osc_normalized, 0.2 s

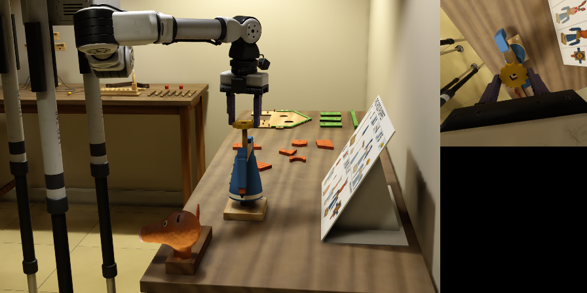R 615 -114 242, -2 0 -100, 97 -25 -2, 56. Base. Camera 845 -1643 594, -18 95 -26, 98 18 -2

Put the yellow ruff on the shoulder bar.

[0.008, -0.004, -0.088, 0.000, 0.000, 0.000, 0.04, 0.000, 0.000, 0.000]
